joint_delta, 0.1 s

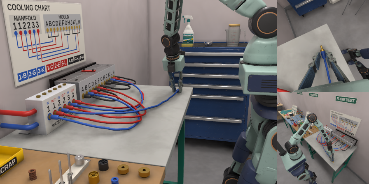R joints -2 47 -32 119 9 15 71, 382 -270 24, -7 -34 -94, -99 17 1, 23. Torso joints 434. Base. Camera 185 1081 398, 28 -92 -28, -96 -28 -3

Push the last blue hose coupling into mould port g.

R502503503499501500499501
